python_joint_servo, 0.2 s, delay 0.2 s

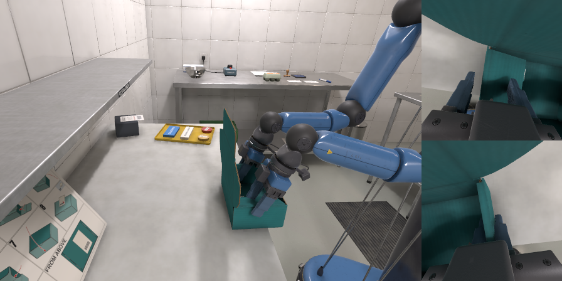R joints -10 16 79 -4 -71 10, 617 -135 887, 41 0 -91, 0 -100 0, 13. L joints -16 18 84 -4 -78 15, 617 75 933, 41 -5 -91, -2 -100 5, 59. Torso joints 777. Base. Camera 808 613 1387, -10 -90 -43, -99 10 3
right.servo_j([-0.177, 0.275, 1.374, -0.074, -1.233, 0.183])
right.gripper.move(0.013)
left.servo_j([-0.280, 0.313, 1.463, -0.065, -1.358, 0.270])
left.gripper.move(0.059)
torso.move(0.777)
base.move(0.000, 0.000, 0.000)

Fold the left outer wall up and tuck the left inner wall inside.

right.servo_j([-0.176, 0.275, 1.353, -0.071, -1.214, 0.182])
right.gripper.move(0.000)
left.servo_j([-0.331, 0.332, 1.350, -0.236, -1.324, 0.372])
left.gripper.move(0.055)
